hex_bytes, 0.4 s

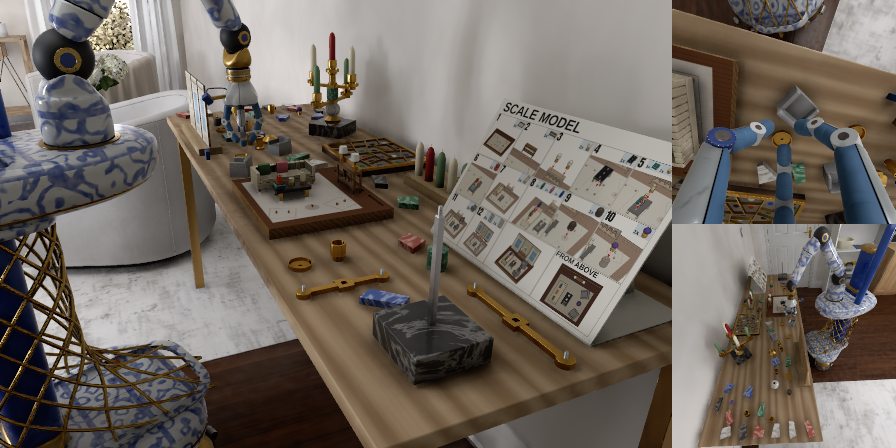R -240 367 1385, 1 100 3, -12 -3 99, 27, tips 0 -22 147, 19 11 147, -18 11 146. Base. Camera 1231, 0 40 92, 100 0 0

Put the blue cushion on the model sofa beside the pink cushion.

A76BB48A47CA80F683CED800800800800800800800800800800800800
